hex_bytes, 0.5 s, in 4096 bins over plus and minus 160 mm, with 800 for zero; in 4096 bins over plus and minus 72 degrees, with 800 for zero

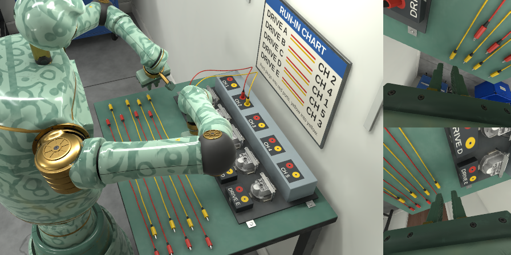R 52 924 748, 19 90 -39, 97 -11 24, 18. L -140 962 1168, -12 89 43, -86 13 -50, 18. Base. Camera 1052, 0 71 70, 100 0 0

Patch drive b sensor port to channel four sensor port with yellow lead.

72B6A0AE881F6EC71AD608138568A37D96FE911D60800800800
